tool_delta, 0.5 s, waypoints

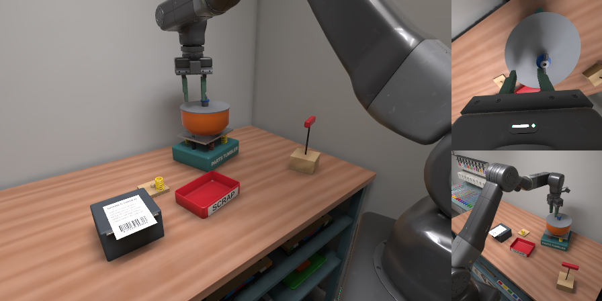R -100 170 782, 0 100 1, 96 0 27, 44. Base. Camera 402, 0 42 91, 100 0 0

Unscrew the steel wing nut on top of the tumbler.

R538526500500499526501 B500500500
